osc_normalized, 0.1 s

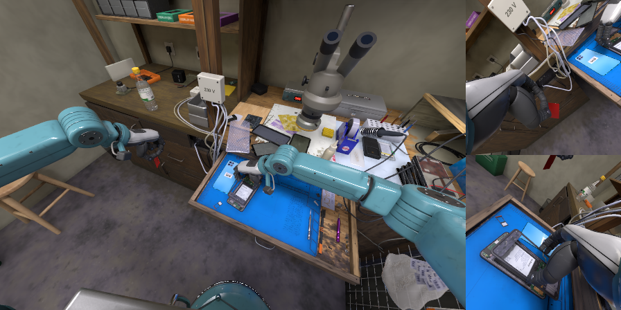R 527 6 49, 0 1 -100, 46 89 1, 57, tips 15 6 125, 21 77 125, 4 80 125. L 510 321 175, 0 1 -100, -96 29 0, 0, tips 17 -40 106, 19 -51 109, 7 -45 63. Base. Camera 195 11 584, 65 9 -75, 14 -99 0

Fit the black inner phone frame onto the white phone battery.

[-0.025, 0.005, -0.036, 0.000, 0.000, 0.000, 0.11, -0.003, -0.025, 0.000, -0.001, 0.035, 0.003, 0.000, 0.019, 0.000, 0.000, 0.000, 0.000, 0.000, 0.000, 0.000, 1.00, 0.000, 0.000, 0.000, 0.000, 0.000, 0.000, 0.000, 0.000, 0.000, 0.000, 0.000, 0.000]
